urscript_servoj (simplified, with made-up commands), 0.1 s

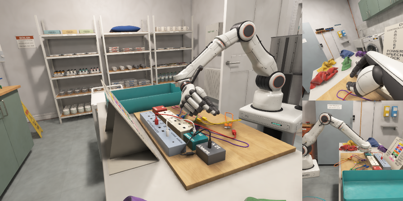R joints 26 31 98 -75 -92 140, 645 22 135, -15 84 -53, 94 28 19, 6, tips 21 47 177, 22 86 178, 9 62 105, -14 57 94, -30 55 84. Torso joints 390. Base. Camera 1209 407 388, -53 -80 -29, -82 57 -6
servoj([0.4459, 0.5403, 1.7185, -1.3156, -1.5989, 2.4463])
rq_move(244)
set_thumb([0.021, 0.047, 0.177])
set_index([0.022, 0.086, 0.178])
set_middle([0.009, 0.062, 0.105])
set_ring([-0.014, 0.057, 0.094])
set_little([-0.030, 0.055, 0.084])
set_torso([0.390])
set_base([0.000, 0.000, 0.0000])

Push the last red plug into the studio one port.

servoj([0.4136, 0.6097, 1.5754, -1.3569, -1.7610, 2.4372])
set_ring([-0.014, 0.057, 0.093])
set_little([-0.029, 0.056, 0.084])
set_base([0.000, 0.000, -0.0003])
